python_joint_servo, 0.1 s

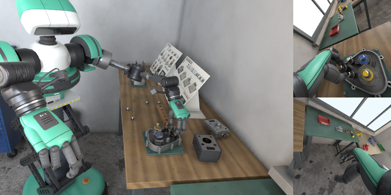R joints 66 48 -26 98 55 -95 20, 578 -299 223, -1 1 -100, 100 7 -1, 58, tips 15 10 125, 24 83 125, 6 84 126, -10 40 66, -22 39 59. L joints 64 46 -48 86 62 -67 7, 627 222 68, 0 -2 -100, -92 39 0, 24, tips 14 -27 124, 24 -66 125, 7 -66 126, -10 -43 56, -22 -42 51. Torso joints 235. Base. Camera 911 -485 574, -49 76 -43, 81 58 10
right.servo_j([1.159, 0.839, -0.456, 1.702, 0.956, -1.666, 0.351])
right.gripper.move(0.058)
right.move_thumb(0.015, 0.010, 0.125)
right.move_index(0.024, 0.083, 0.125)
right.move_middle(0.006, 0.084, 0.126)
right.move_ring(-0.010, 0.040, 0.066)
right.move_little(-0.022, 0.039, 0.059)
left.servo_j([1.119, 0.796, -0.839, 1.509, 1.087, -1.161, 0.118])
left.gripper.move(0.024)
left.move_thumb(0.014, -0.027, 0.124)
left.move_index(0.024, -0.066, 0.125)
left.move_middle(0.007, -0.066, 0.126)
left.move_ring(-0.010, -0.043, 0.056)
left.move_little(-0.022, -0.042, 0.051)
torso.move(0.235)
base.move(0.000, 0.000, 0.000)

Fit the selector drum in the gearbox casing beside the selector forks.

right.move_little(-0.021, 0.039, 0.059)
left.servo_j([1.117, 0.799, -0.838, 1.512, 1.088, -1.160, 0.119])
left.gripper.move(0.012)
left.move_index(0.024, -0.066, 0.126)
left.move_ring(-0.011, -0.044, 0.055)
left.move_little(-0.021, -0.041, 0.052)
